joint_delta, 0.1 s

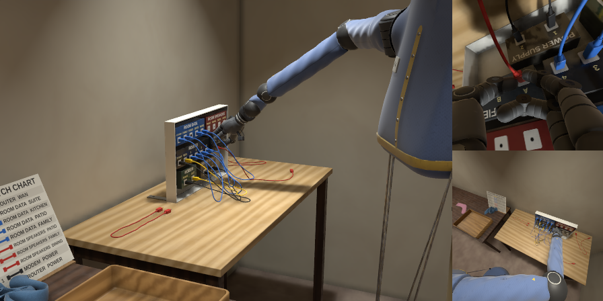R joints 74 91 -112 78 -9 -9 43, 630 -1060 1001, 62 -38 -69, 71 64 28, 0, tips 0 -28 167, 15 -1 170, -15 -25 119. Torso joints 916. Base. Camera 654 1443 1573, -3 -97 -23, -100 3 0

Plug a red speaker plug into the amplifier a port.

R498495498493508502501501t500504500i500478485m500500500 B500500500
